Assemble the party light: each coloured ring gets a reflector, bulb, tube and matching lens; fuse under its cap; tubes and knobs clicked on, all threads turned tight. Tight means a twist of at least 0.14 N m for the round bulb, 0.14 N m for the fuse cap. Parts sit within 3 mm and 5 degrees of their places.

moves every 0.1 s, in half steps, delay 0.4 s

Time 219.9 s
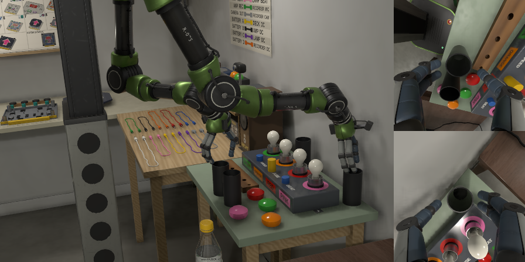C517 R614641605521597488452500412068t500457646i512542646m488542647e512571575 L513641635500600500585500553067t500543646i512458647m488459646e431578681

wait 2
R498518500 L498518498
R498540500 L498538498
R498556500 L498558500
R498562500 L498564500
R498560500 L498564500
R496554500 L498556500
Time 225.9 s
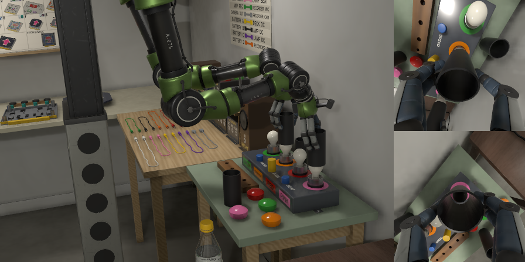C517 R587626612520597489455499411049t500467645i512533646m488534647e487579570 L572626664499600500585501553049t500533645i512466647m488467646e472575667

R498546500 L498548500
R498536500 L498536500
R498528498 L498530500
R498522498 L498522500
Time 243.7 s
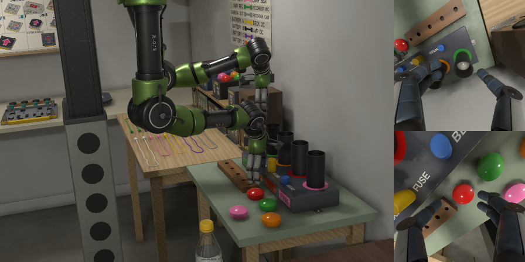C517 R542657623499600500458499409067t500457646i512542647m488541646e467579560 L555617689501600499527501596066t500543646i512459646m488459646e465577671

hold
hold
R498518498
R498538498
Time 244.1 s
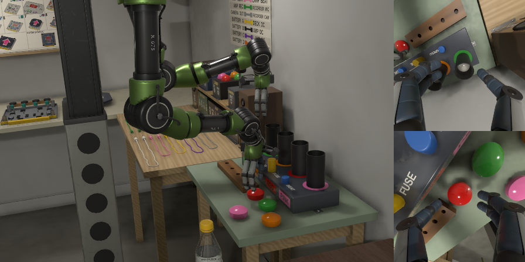C517 R540660623500600500453500412067t500457646i512542647m488541646e465579558 L555618689499600498527502596066t500543646i512459646m488459646e465577671

R498550500
R500548500
R500534500
hold
hold
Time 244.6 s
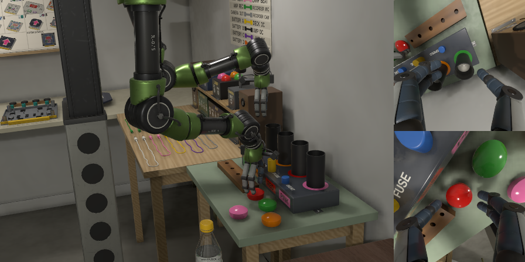C517 R540664622500600500453499412067t500457646i512542647m488541646e466579559 L555618689499600498527502596066t500543646i512459646m488459646e465577671

hold
hold
Rt500505500i500495500m500495500
hold
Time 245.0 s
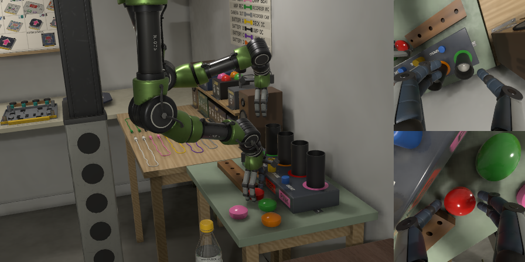C517 R540669623500600500453500412067t500457646i512542647m488541646e468579560 L555618689499600498527502596066t500543646i512459646m488459646e465577671

Rt500505500i500495500m500495500
Rt500505500i500495500m500495500
Rt500505500i500495500m500495500
Rt500505500i500495500m500495500
Rt500500499i500495500m500500501
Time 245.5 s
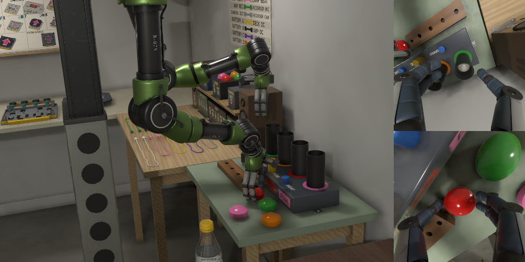C517 R540669623500600500453500412058t500462646i512537647m488537646e468579560 L555618689499600498527502596066t500543646i512459646m488459646e465577671

Rt500503499i500498500m500498500
Rt500508498i500495499m500495499
Rt500513497i500493498m500491498
R498486500t500512498i500492498
R500462502i500491498
R506430504
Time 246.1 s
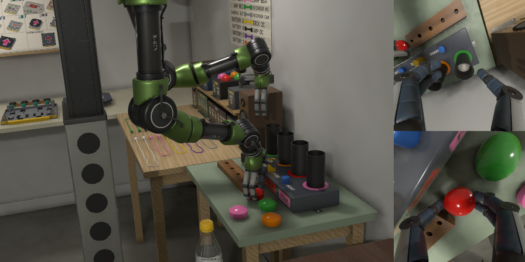C517 R540669623500600500453500412053t500464645i512534647m488535647e468579560 L555618689499600498527502596066t500543646i512459646m488459646e465577671

R517402509502498500500m500491499
R531382516502496500500
R546374521
R558376526
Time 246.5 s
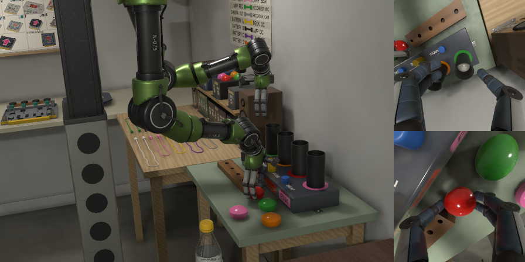C517 R540667623500600500453500412050t500466645i512534646m488534647e467579560 L555618689499600498527502596066t500543646i512459646m488459646e465577671

R568380529502502500500
R579390532502504500500
R589400535500506500500
R601422538
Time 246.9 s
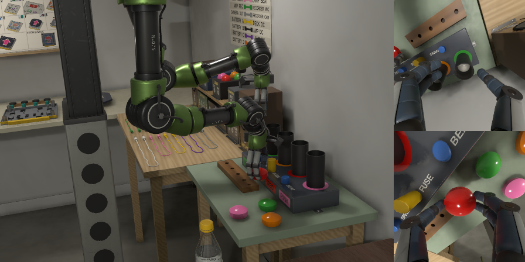C517 R545650625500600501454501411050t500466645i512534646m488534647e467579560 L555618689499600498527502596066t500543646i512459646m488459646e465577671

R611448540498506500500
R607474536
R589494529498504500500
R560504519
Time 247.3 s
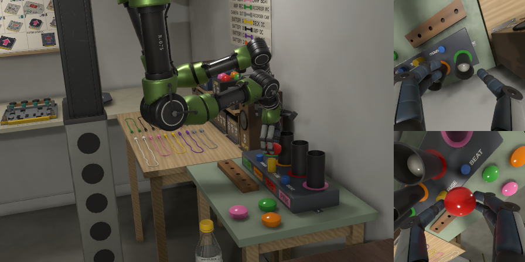C517 R557631630500600502453502412050t500466645i512534646m488534647e477580566 L555618689499600498527502596066t500543646i512459646m488459646e465577671

R531504510
hold
hold
hold
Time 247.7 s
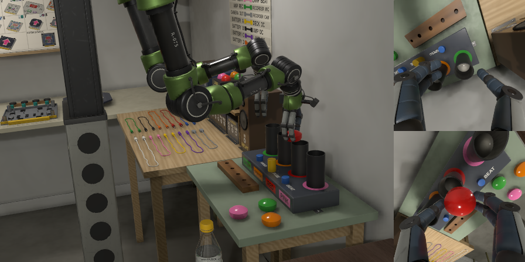C517 R575625636500600500450500413050t500466645i512534646m488534647e493577576 L555618689499600498527502596066t500543646i512459646m488459646e465577671

hold
hold
hold
hold
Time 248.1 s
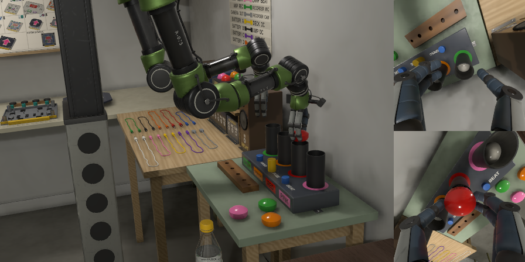C517 R579626638500600500450500414050t500466645i512534646m488534647e496576578 L555618689499600498527502596066t500543646i512459646m488459646e465577671

hold
hold
hold
R498502500
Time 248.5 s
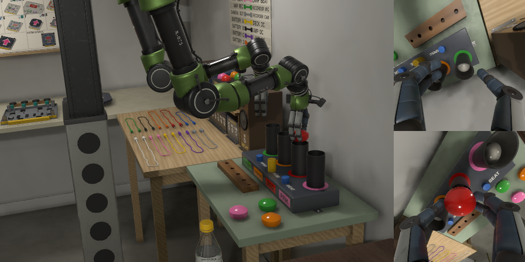C517 R580626638500600500450500413050t500466645i512534646m488534647e496576578 L555618689499600498527502596066t500543646i512459646m488459646e465577671

R498506500
R498508500
R498508500
R498508500
R498510500
R498512500
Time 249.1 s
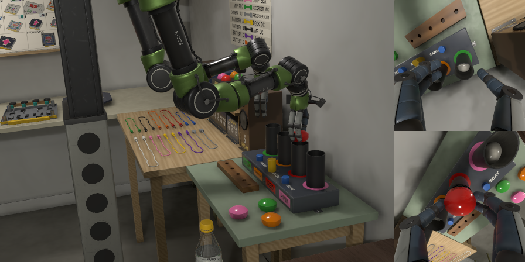C517 R579626638500600500450500413050t500466645i512534646m488534647e496576578 L555618689499600498527502596066t500543646i512459646m488459646e465577671

R498514498
R498512498
R498512498
hold
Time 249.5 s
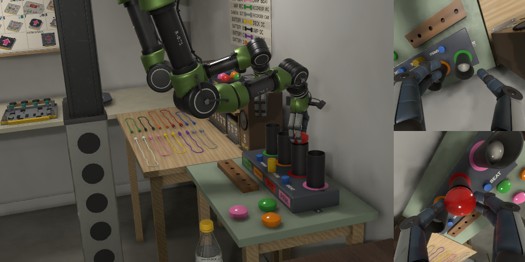C517 R579628638500600500450500414050t500466645i512534646m488534647e496576578 L555618689499600498527502596066t500543646i512459646m488459646e465577671

R498504500
hold
hold
Rt500508499i500493499m500493499
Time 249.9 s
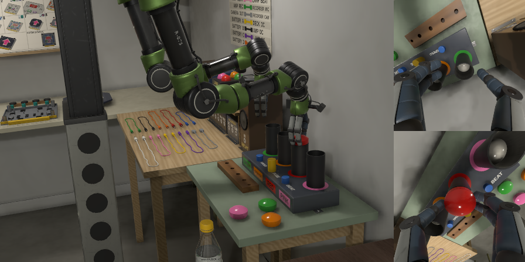C517 R579630638500600500450500413050t500466645i512534646m488534647e496576578 L555618689499600498527502596066t500543646i512459646m488459646e465577671

Rt500503500i500497500m500497500
Rt500499500i500501500m500501500
Rt500498500i500502500m500502500
Rt500497500i500503500m500503500
R498500498t500496500i500504500m500504500
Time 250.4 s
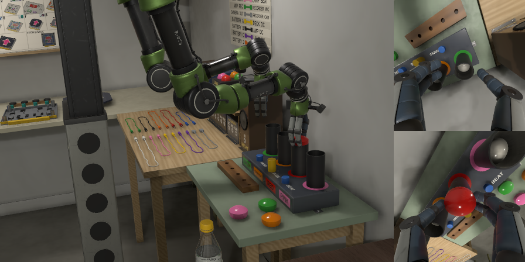C517 R579631638500600500450500413050t500466645i512534646m488534647e496576578 L555618689499600498527502596066t500543646i512459646m488459646e465577671

Rt500494500i500506500m500506500
hold
hold
Rt500498500
R498496500
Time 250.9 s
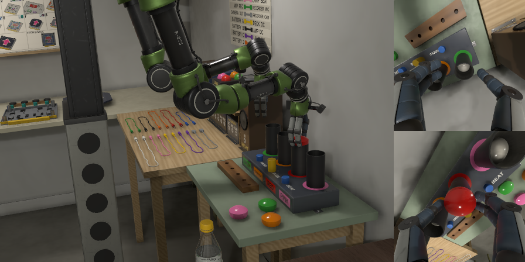C517 R579631638500600500450500413057t500463645i512537646m488537647e496576578 L555618689499600498527502596066t500543646i512459646m488459646e465577671

R498476500
R498452498
R487442491
R473444482502500500500
R443464460504498500500
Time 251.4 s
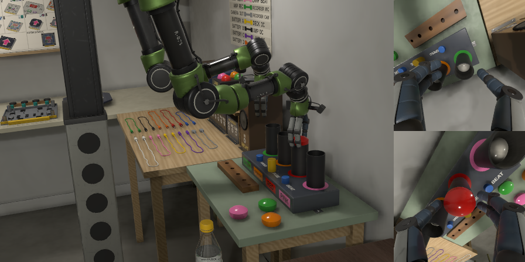C517 R579631638500600500450500414066t500458645i512541646m488541647e496576578 L555618689499600498527502596066t500543646i512459646m488459646e465577671

R413484441504498498500
R394512424504498498500
R387534416
R391556414
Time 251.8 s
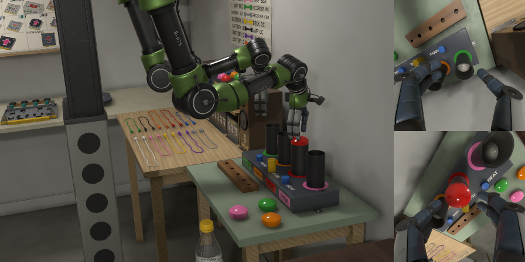C517 R578623637500600500450500413067t500457645i512541646m488541647e495576577 L555618689499600498527502596066t500543646i512459646m488459646e465577671

R399572416
R405586419498502502500
R410592421496504502500
R410594421
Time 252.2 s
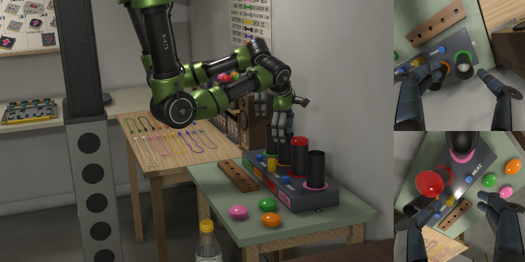C517 R563623626501600503451503413067t500457645i512541646m488541647e478579567 L555618689499600498527502596066t500543646i512459646m488459646e465577671

R410594421496504500500
R408592421
R410588423
R423574436498502500500
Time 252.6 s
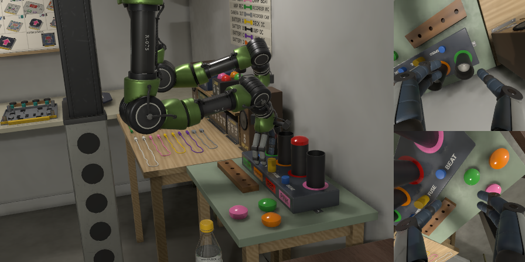C517 R546637612501600503450502413067t500457645i512541646m488541647e459578558 L555618689499600498527502596066t500543646i512459646m488459646e465577671

R440558450
R463536469
hold
hold
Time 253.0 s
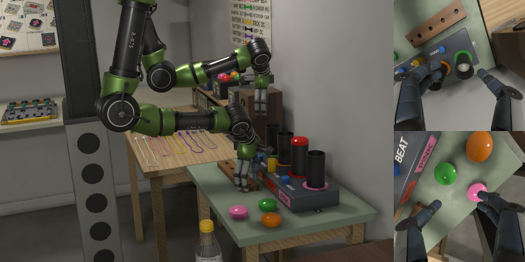C517 R531652599500600501449501414067t500457645i512541646m488541647e444574554 L555618689499600498527502596066t500543646i512459646m488459646e465577671

hold
hold
R496518498
R496536498
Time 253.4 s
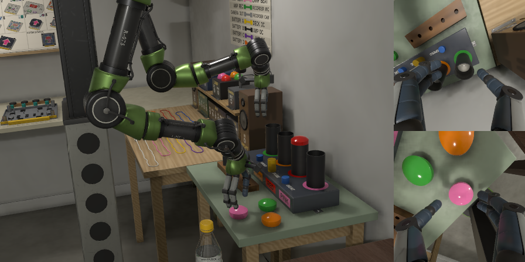C517 R524660592500600500448500415067t500457645i512541646m488541647e438572554 L555618689499600498527502596066t500543646i512459646m488459646e466577671

R498550498
R498550498
R498534498
hold
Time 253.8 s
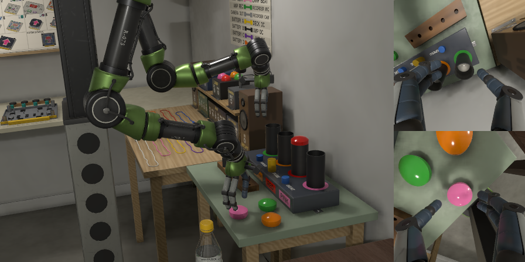C517 R523662592500600500448500415067t500457645i512541646m488541647e438572554 L555618689499600498527502596066t500543646i512459646m488459646e466577671

hold
R498500500
hold
hold
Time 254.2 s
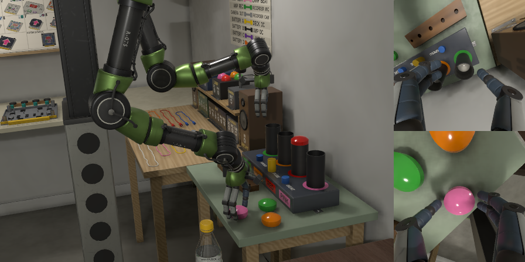C517 R524669591500600500448500415067t500457645i512541646m488541647e441573555 L555618689499600498527502596066t500543646i512459646m488459646e466577671

Rt500505500i500495500m500495500
R498500500
Rt500505500i500495500m500495500
Rt500505500i500495500m500495500
Rt500505500i500495500m500495500
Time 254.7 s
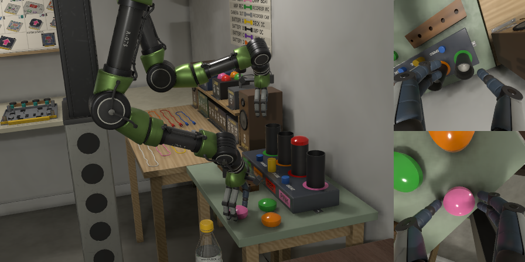C517 R523669591500600500448500415067t500457645i512541646m488541647e441573555 L555618689499600498527502596066t500543646i512459646m488459646e465577671

Rt500505500i500495500m500495500
Rt500501500i500499500m500499500
Rt500504499i500497499m500497499
Rt500509499i500494499m500493499
Rt500512498i500492499m500491498
R502484500t500511498i500492499
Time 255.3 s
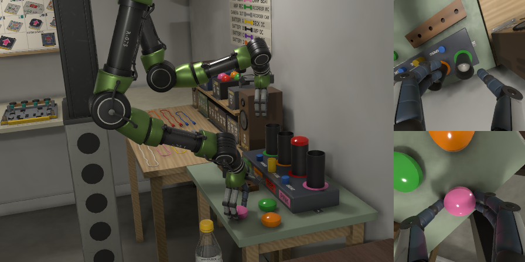C517 R523669591500600500448500415052t500465645i512534646m488534647e441573555 L555618689499600498527502596066t500543646i512459646m488459646e465577671

R506460502t500511498i500490499m500490499
R523434508
R549414516
R576402526
R595400531500502500500
R603402532
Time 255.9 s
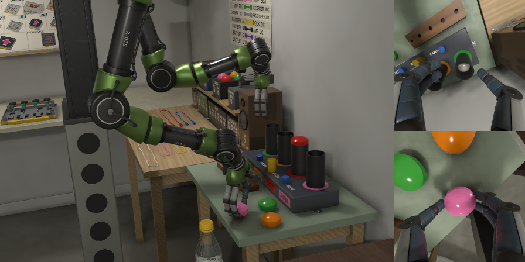C517 R524666592500600500448500415051t500466645i512534647m488534647e440573555 L555618689499600498527502596066t500543646i512459646m488459646e465577671

R605404534
R605404534
R607406536502500498500
R611412536
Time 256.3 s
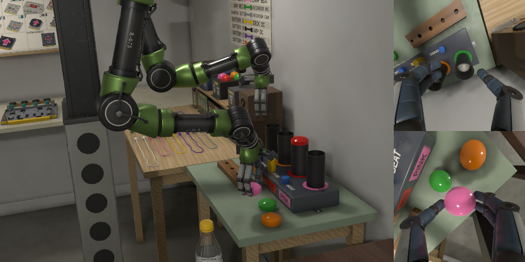C517 R537650596500600500448501415051t500466645i512534647m488534647e445575556 L555618689499600498527502596066t500543646i512459646m488459646e466577671

R615422537
R621438537500502500500
R625458538
R617478535498502502500
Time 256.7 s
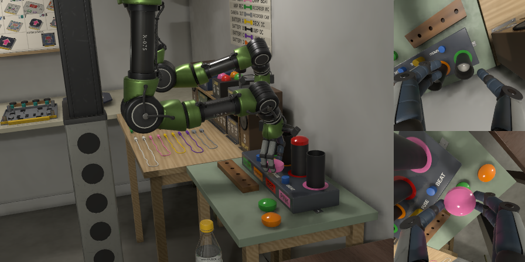C517 R555635602501600501447501415051t500466645i512534647m488534647e460579561 L555618689499600498527502596066t500543646i512459646m488459646e465577671

R596496529498502502500
R564504519
R533504509
hold
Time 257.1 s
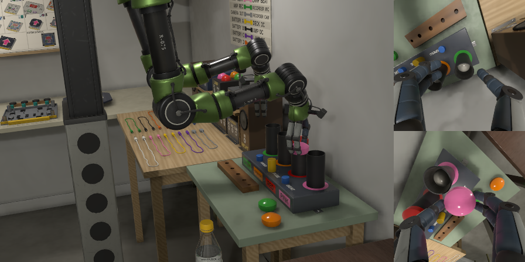C517 R576625608500600501447501415051t500466645i512534647m488534647e481579567 L555618689499600498527502596066t500543646i512459646m488459646e465577671

hold
hold
hold
hold
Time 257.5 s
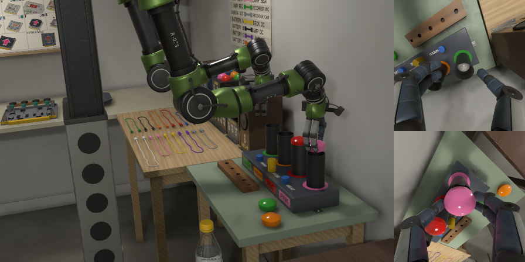C517 R587626611499600500446500416051t500466645i512534647m488534647e495577571 L555618689499600498527502596066t500543646i512459646m488459646e465577671

hold
hold
hold
hold
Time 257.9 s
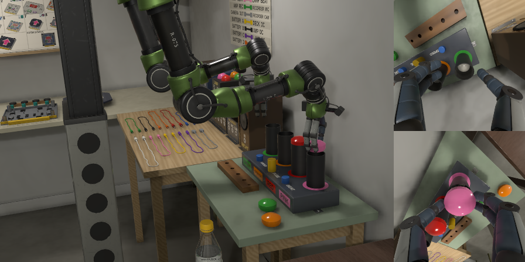C517 R587626611500600500446500416051t500466645i512534647m488534647e495577571 L555618689499600498527502596066t500543646i512459646m488459646e465577671

hold
R498502500
R498506500
R498506502
R498506502
R496508500
R496510500
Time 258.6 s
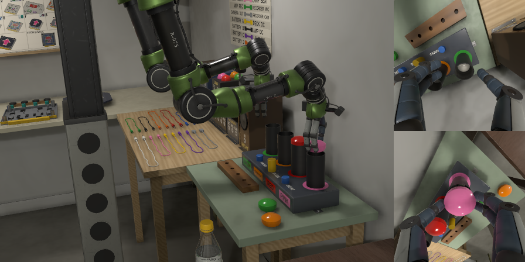C517 R587626611500600500446500416051t500466645i512534647m488534647e495577571 L555618689499600498527502596066t500543646i512459646m488459646e465577671

R496512500
R498514500
R498514500
R498512500
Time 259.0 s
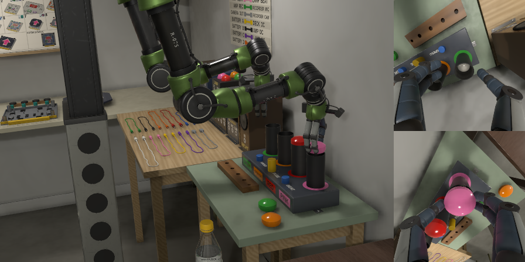C517 R587627611500600500446500416051t500466645i512534647m488534647e495577571 L555618689499600498527502596066t500543646i512459646m488459646e465577671

R498508498
hold
hold
hold
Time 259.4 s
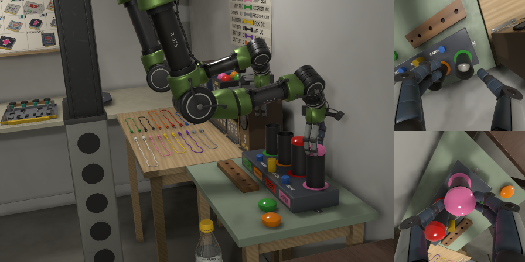C517 R587630611500600500446500416051t500466645i512534647m488534647e495577571 L555618689499600498527502596066t500543646i512459646m488459646e465577671

Rt500506499i500495499m500495499
Rt500501500i500499500m500499500
Rt500499500i500501500m500501500
Rt500498500i500503500m500503500
Rt500497500i500504500m500504500
R498500500t500493500i500507500m500507500
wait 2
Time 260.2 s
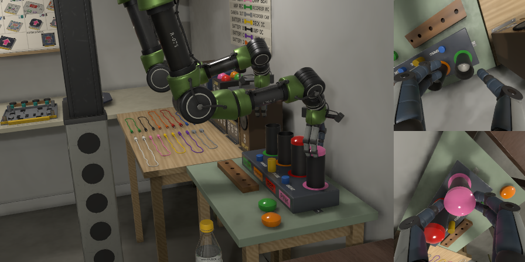C517 R587631611500600500446500416053t500464645i512534647m488534647e495577571 L555618689499600498527502596066t500543646i512459646m488459646e465577671

hold
hold
R498486500
R498460500
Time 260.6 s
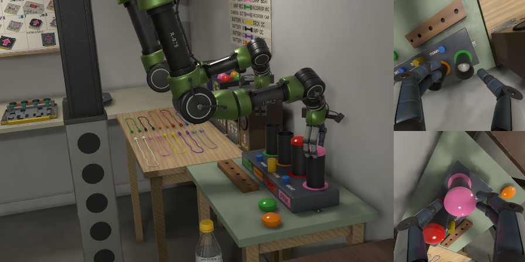C517 R587631611500600500446500416064t500459645i512540647m488540647e495577571 L555618689499600498527502596066t500543646i512459646m488459646e465577671

R492440499 L494496500500502500500
R480436498500496500500 L482492501500504500500
R455456493500490500500 L462486503500510500500
R423494490500484500500 L434478507502518500500
R398534484502480500500 L413476511502524498500
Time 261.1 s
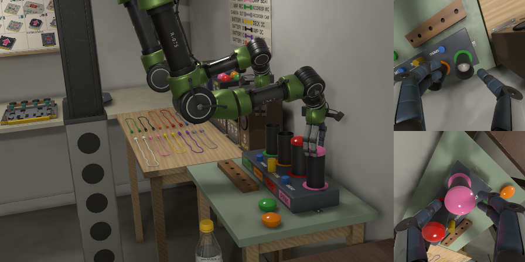C517 R587629611500600500446500416067t500457645i512542647m488542647e495577571 L555618689499600498527502596066t500543646i512459646m488459646e465577671

R384570479502478500500 L399482512502528498500
R386592475500478500500 L397492512500528500500
R394608474500480500500 L401502512500528500500
R404618473500482500500 L407510511500526500500
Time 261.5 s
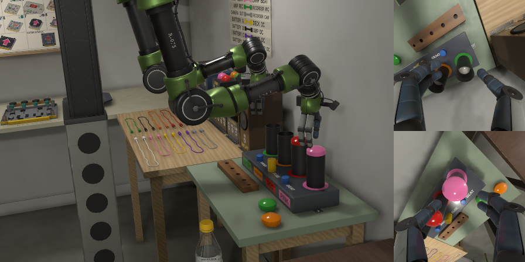C517 R581621611500600500450500413067t500457645i512542647m488542647e490578570 L550616689499600499532502595066t500543646i512459646m488459646e460578671

R414626473500486500500 L413516511502526500500
R426618476498490500500 L423516510502522500500
R442600480498492500500 L436516507502518500500
R461572487 L454512506500512500500
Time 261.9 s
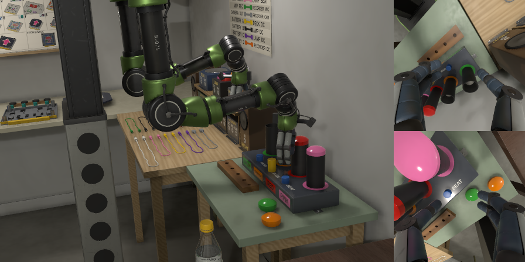C517 R562635607500600501461501408068t500457645i512542647m488542647e473580564 L533614691500600499547501588066t500543646i512459646m488459646e442580671

R479542494 L472508502500508500500
R490518497
hold
hold
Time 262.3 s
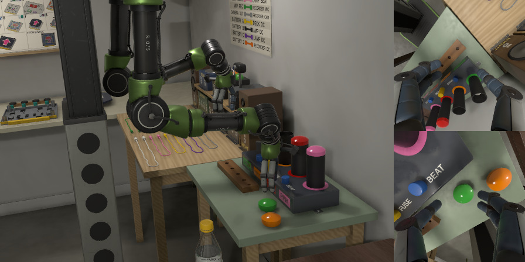C517 R550655603500600500468500405068t500457645i512542647m488542647e464579562 L520617693500600500558500581066t500543646i512459646m488459646e426578669

hold
R498518500
R498536498
R498548498
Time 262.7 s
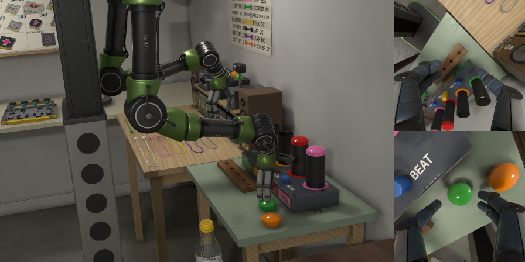C517 R547660602500600500469500405068t500457645i512542647m488542647e463579561 L517618694500600500561500579066t500543646i512459646m488459646e422577668

R500548498
R500534500
hold
hold
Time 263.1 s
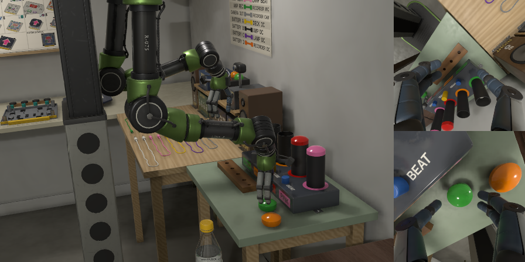C517 R547663602500600500469500405068t500457645i512542647m488542647e464579562 L517618694500600500561500579066t500543646i512459646m488459646e422577668

hold
hold
Rt500505501i500495500m500495500
hold
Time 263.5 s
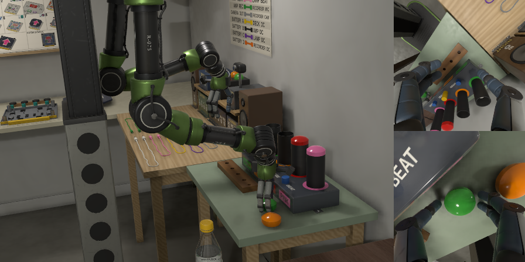C517 R547669602500600500469500405068t500457645i512542647m488542647e466579562 L517618694500600500561500579066t500543646i512459646m488459646e422577668

Rt500505500i500495500
Rt500505500i500495500m500495500
Rt500505500i500495500m500495500
Rt500505500i500495500m500495500
Rt500501500i500495500m500495500
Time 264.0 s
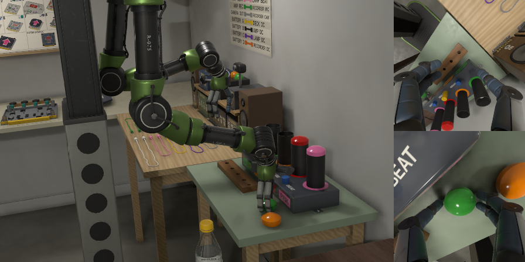C517 R547669602500600500469500405060t500461646i512538647m488538647e466579562 L517618694500600500561500579066t500543646i512459646m488459646e422577668

Rt500503499i500498499m500497499
Rt500508498i500495499m500495499
Rt500513497i500493498m500493498
R498484502i500492499m500492499
R499456508i500491499m500491498
R498426530500498500500
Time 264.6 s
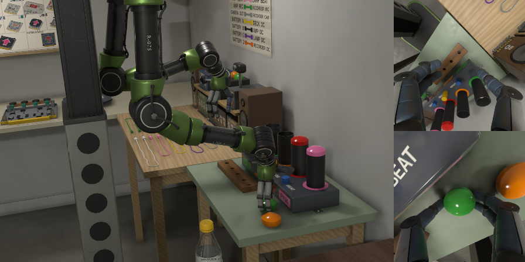C517 R547669602500600500469500405052t500464646i512533647m488534647e466579562 L517618694500600500561500579066t500543646i512459646m488459646e422577668

R499406562498496500500
R501400596
R503402618496500502500
R508408630498504502500
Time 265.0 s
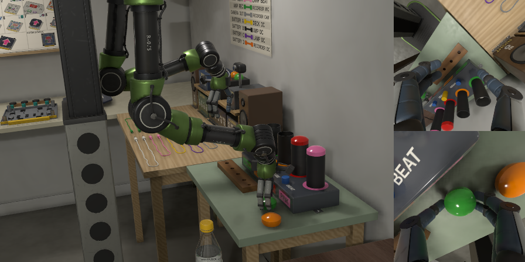C517 R547667602500600500469500405050t500466645i512534646m488534647e465579562 L517618694500600500561500579066t500543646i512459646m488459646e422577668

R512412635498508502500
R515414637498510502500
R519414637498510502500
R521418637500510500500
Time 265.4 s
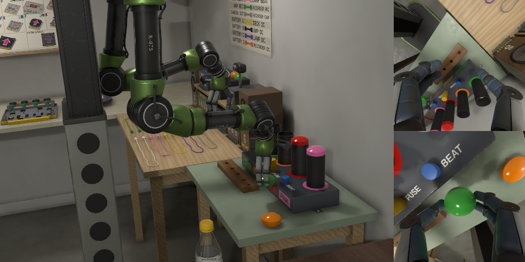C517 R548651616500600498470498404050t500466645i512534647m488534647e467579561 L517618694500600500561500579066t500543646i512459646m488459646e422577668

R525424640
R527436642504504500500
R531450646506500500500
R537466648506498498500
